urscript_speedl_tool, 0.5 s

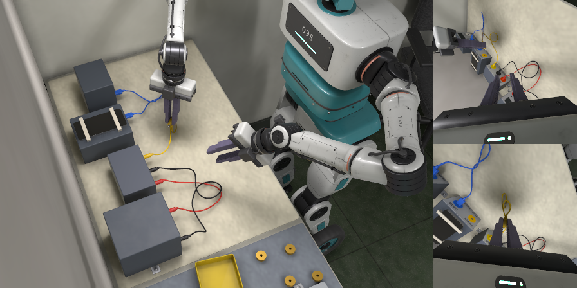R -118 1239 985, -8 99 -11, 95 5 -32, 11. L 22 1175 809, -66 71 26, 66 71 -26, 30. Base. Camera 1354, 2 81 58, 100 -2 0

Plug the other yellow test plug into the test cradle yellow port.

speedl(in_tool([-0.001, -0.122, 0.070, 0.18, -0.16, 1.15]), a=5) # right
rq_move(255) # right
speedl(in_tool([0.000, 0.000, 0.000, 0.00, 0.00, 0.00]), a=5) # left
rq_move(196) # left
set_base([0.000, 0.000, 0.000])
